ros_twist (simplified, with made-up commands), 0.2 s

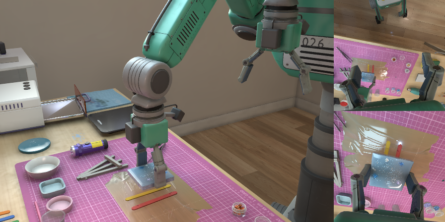R 587 -245 64, 0 0 -100, 38 92 0, 73. L 396 -65 244, 0 0 -100, 0 100 0, 116. Base. Camera 1070 179 472, -73 -57 -38, -61 79 -1

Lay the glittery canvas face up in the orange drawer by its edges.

right_twist: {linear: {x: 0.003, y: 0.002, z: 0.004}, angular: {x: 0.00, y: 0.00, z: 0.00}}
right_gripper: {position: 0.064}
left_twist: {linear: {x: 0.000, y: 0.000, z: 0.000}, angular: {x: 0.00, y: 0.00, z: 0.00}}
left_gripper: {position: 0.116}
cmd_vel: {linear: {x: 0.000, y: 0.000}, angular: {z: 0.00}}
